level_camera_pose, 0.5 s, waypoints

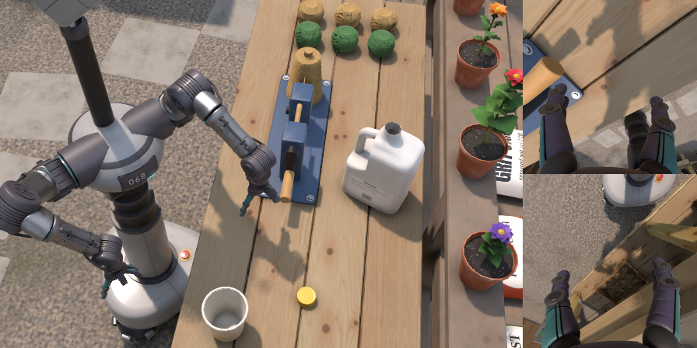R -329 1371 607, 0 100 0, 77 0 64, 83, tips 0 -50 96, 8 49 97, -8 49 97. L 6 1265 780, 0 100 0, -77 0 -64, 83, tips 0 50 96, 8 -49 97, -8 -49 97. Camera 1385, 1 83 56, 100 -1 0
R418843402500600500577500564083t500500500i500500500m500500500 L502816445500600500423500436083t500500500i500500500m500500500

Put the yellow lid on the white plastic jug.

L513824427532594496423524441063t500483502i500515502m500515502
